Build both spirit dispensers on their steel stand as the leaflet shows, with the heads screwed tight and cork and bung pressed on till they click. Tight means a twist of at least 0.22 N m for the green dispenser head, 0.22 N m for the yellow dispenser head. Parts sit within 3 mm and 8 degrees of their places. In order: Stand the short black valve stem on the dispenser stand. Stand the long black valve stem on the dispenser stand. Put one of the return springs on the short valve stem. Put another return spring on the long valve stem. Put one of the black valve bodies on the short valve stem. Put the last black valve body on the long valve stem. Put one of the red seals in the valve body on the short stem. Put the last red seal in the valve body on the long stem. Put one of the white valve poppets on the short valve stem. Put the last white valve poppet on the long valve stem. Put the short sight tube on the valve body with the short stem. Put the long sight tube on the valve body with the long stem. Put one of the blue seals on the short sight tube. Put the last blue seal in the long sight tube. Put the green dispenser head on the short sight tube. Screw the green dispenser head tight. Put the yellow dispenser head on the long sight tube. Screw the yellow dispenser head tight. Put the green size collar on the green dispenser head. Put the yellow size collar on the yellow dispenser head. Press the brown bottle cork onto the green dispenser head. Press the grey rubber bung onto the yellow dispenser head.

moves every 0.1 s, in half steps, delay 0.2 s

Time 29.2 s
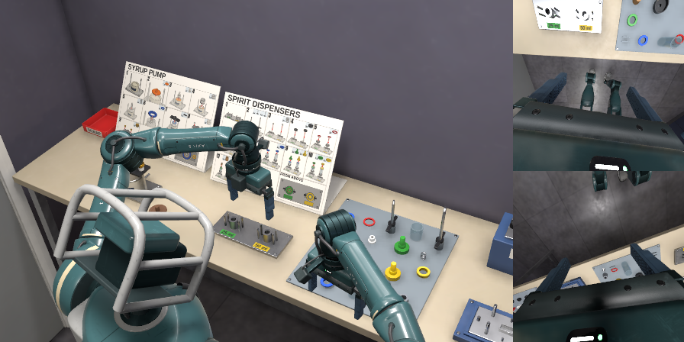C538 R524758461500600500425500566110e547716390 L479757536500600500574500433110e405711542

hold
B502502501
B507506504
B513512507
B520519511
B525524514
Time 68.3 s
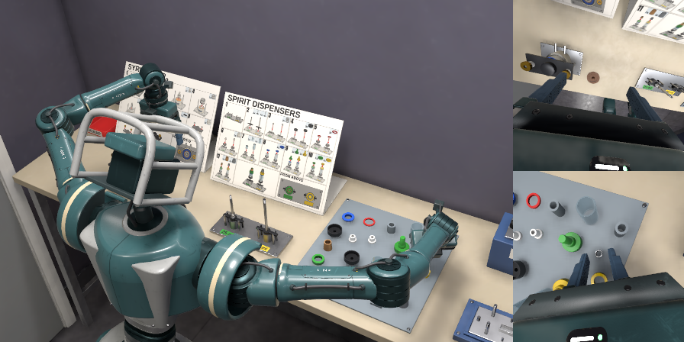C538 R595811547500586550600500500035e552745460 L410767632500600500585500447110e346724597

R500524512
R499524506
R500520502
hold
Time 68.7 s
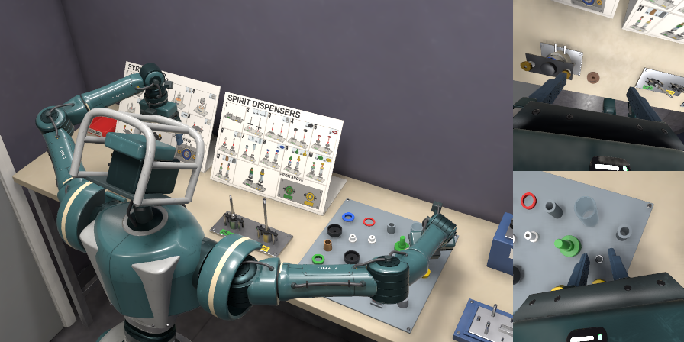C538 R595816550500587550600500500035e552746464 L410767632500600500585500447110e346724597

R500502500
hold
hold
R500500500500498500478
hold
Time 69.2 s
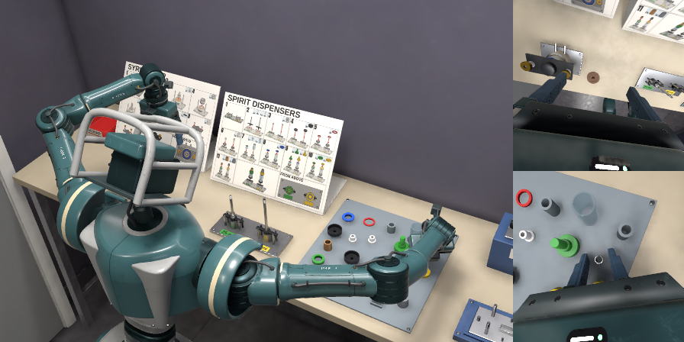C538 R595818550500587550600500500035e552747464 L410767632500600500585500447110e346724597

hold
hold
hold
hold
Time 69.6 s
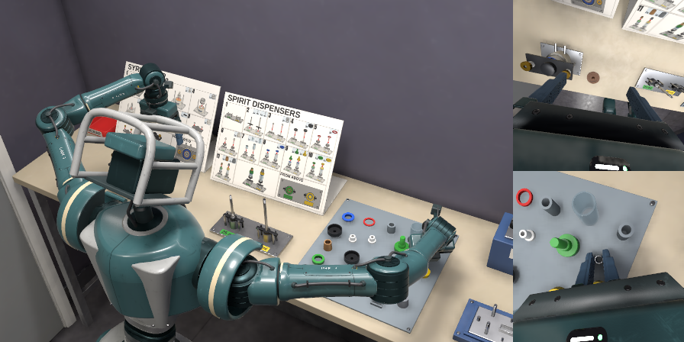C538 R595818550500587550600500501016e552747464 L410767632500600500585500447110e346724597

R500492500500500500496
R498476500
R480462500500502500500
R451454498
R427454498500504500500e492472449
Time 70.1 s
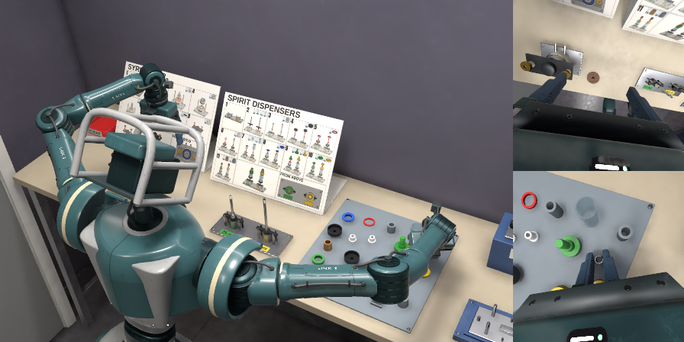C538 R594814550500587550600500501016e552746464 L410767632500600500585500447110e346724597

R411458499
R400460499500504502500
R399462496500504502500
R400462499500504502500
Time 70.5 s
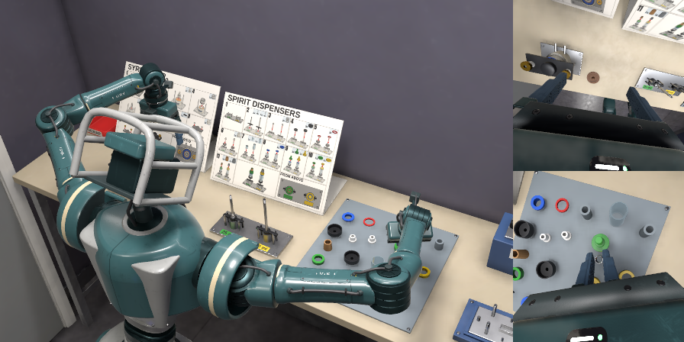C538 R577804549502586550600499498016e550741454 L410767632500600500585500447110e345724597

R400462502500504502500
R397466506500504500500
R396470508500504500500
R396472510500504502500e502478519
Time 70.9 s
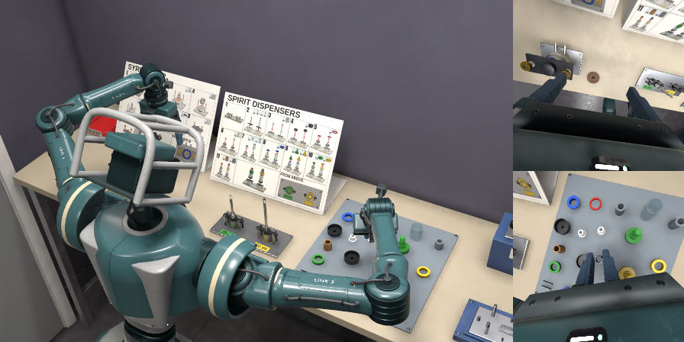C538 R555796549503586550600500494016e549741447 L410767632500600500585500447110e345724597

R397474514500504502500
R398476520500504502500
R397476524500506502500
R399474527
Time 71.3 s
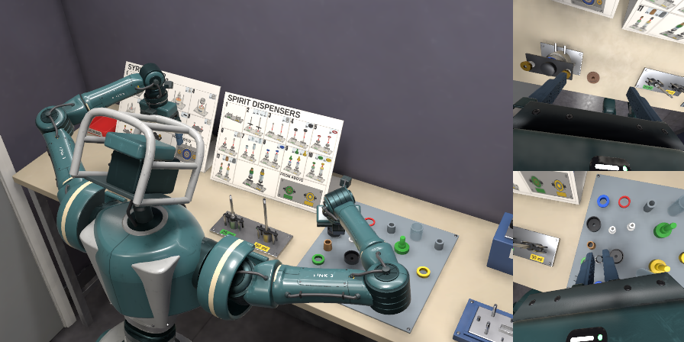C538 R532790552505587550600500491016e549737450 L410767632499600500585500447110e345724597

R402472530500504500500e495448585
R404470534500504500500e485442597
R407466539500506500500e478446600
R408464541e468448598
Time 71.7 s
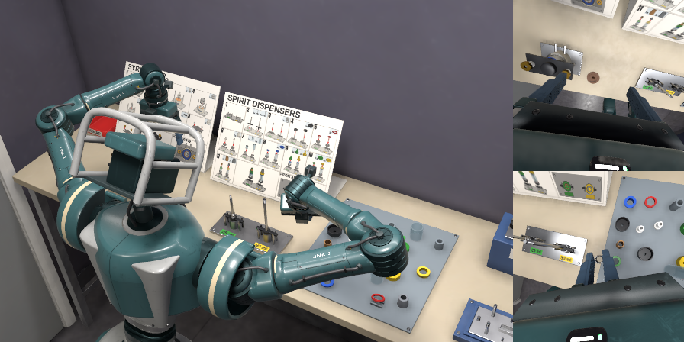C538 R510784558507587549599500488016e550727467 L410766632499600500585500447110e345724597

R411466539500504500500e459450596
R424472534502504500500e458460577
R448478524
R471488513
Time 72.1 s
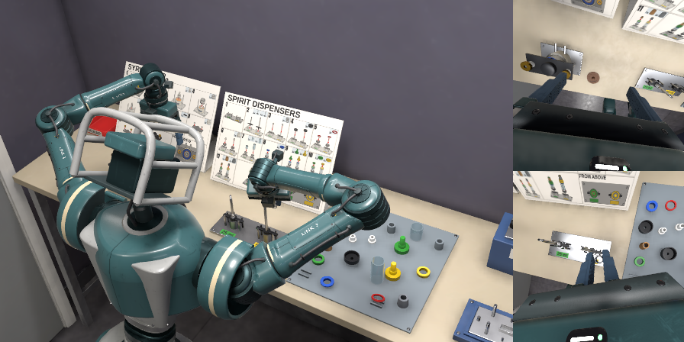C538 R490777566509587549599499484016e543716489 L410767632499600500585500447110e345724597

R489496504
R498500502
hold
hold
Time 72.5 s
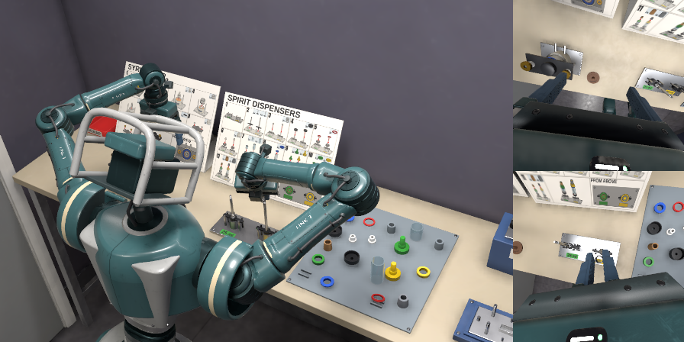C538 R485775569508586550599500483016e538712496 L410767632500600500585500447110e345724597

R502500509
R504502519
R504504521
R504504519
R504504513
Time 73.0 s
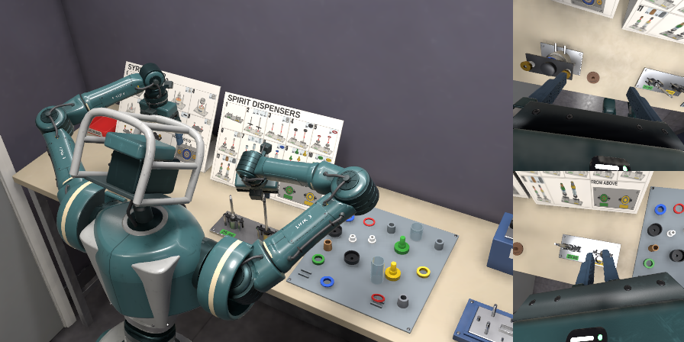C538 R485775571508587549599500484016e538712497 L410767632500600500585500447110e345724597

R501506506
R500508502
R500510500
R500512500
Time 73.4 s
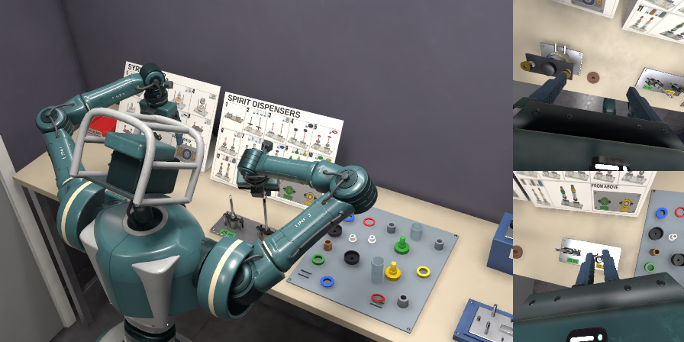C538 R486776574508586550599500484016e538713499 L410767632500600500585500447110e345724597

R500514500
R500516500
R500522500
R500534500e498508512
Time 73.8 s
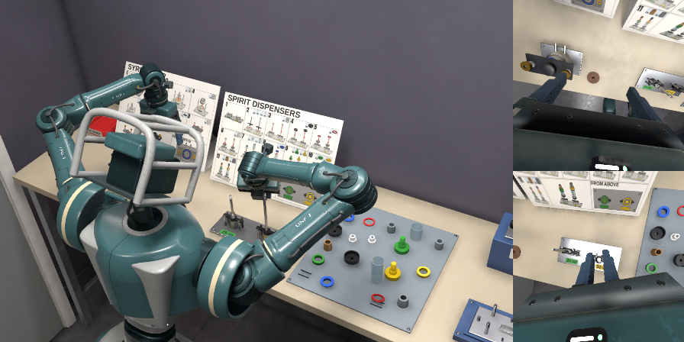C538 R486778574508586550599500484016e538715500 L410767632500600500585500447110e345724597

R500546498
R500554498
R500562498
R500566500
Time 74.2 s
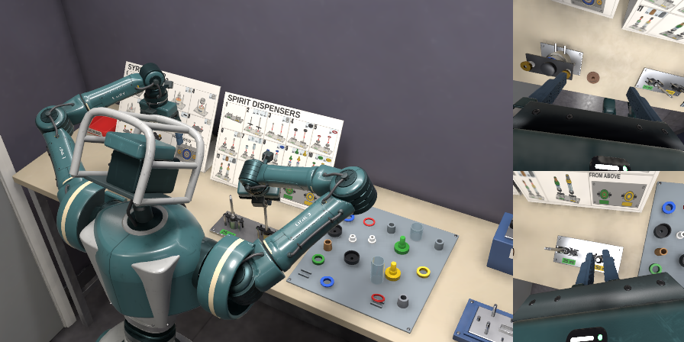C538 R486786574508586550599500484016e538717502 L410767632500600500585500447110e345724597

R498566500e500532522
R500558500
R500548500
R500532498
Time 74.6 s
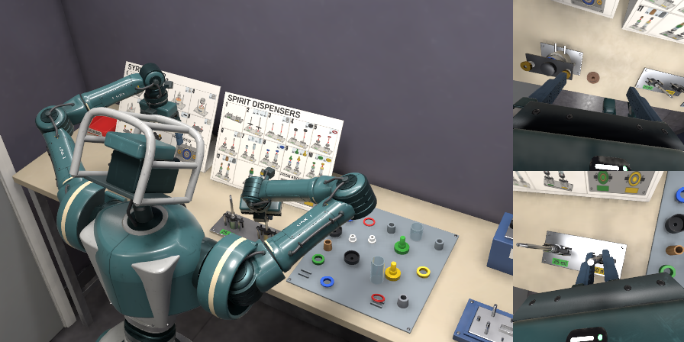C538 R486800574508586550599500483016e539725507 L410767632500600500585500447110e345724597

R500516498
R500506500
hold
hold
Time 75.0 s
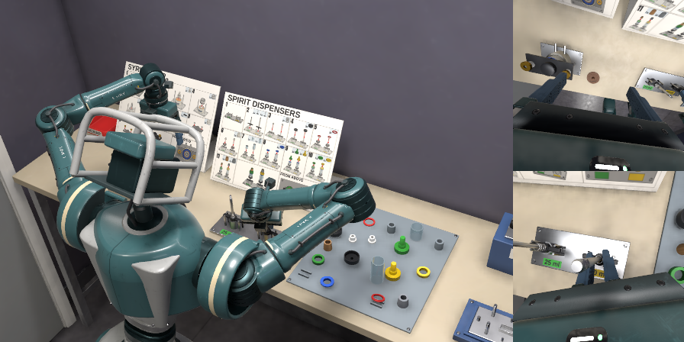C538 R486807574508586550599500483016e539729509 L410767632500600500585500447110e345724597

R500500500500500500519
hold
hold
hold
